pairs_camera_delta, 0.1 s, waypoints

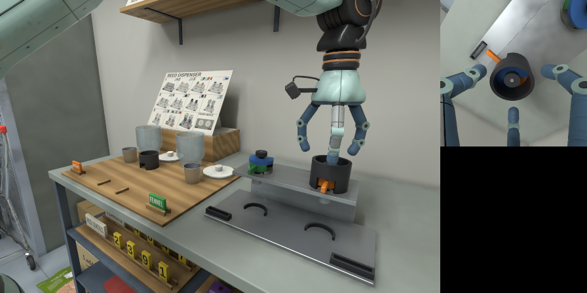R 217 6 440, 0 97 25, 35 -24 91, 83, tips 0 -50 147, 43 25 147, -43 25 147. Base. Camera 311, 0 -96 -26

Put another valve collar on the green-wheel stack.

position x=-11 y=-13 z=+4 rotation rx=+0.1 ry=-0.6 rz=+0.3 grip=+1 thumb thumb_x=+0 thumb_y=+0 thumb_z=+0 index index_x=+0 index_y=+0 index_z=+0 middle middle_x=+0 middle_y=+0 middle_z=+0 | base forward=+0 left=+0 turn_left=+0.0
